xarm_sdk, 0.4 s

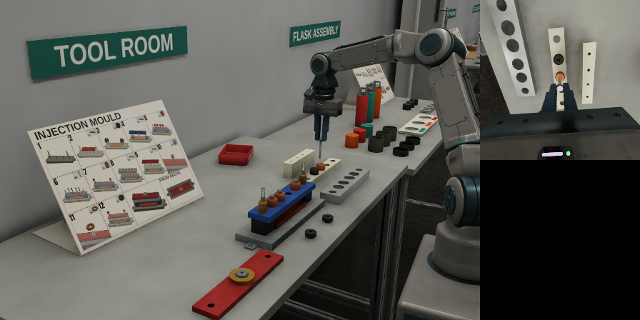R 522 -322 129, 0 2 -100, 100 -8 0, 11. Base. Camera 48 1138 566, 44 -84 -32, -89 -46 0
arm.set_servo_cartesian([522.0, -321.5, 129.3, 180.0, -0.9, 85.4])
arm.set_gripper_position(89)
base.move(0.0, 0.0, 0.0)

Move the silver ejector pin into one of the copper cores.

arm.set_servo_cartesian([521.0, -332.6, 113.2, 179.9, -0.7, 85.3])
arm.set_gripper_position(64)
base.move(0.2, 0.0, 0.0)
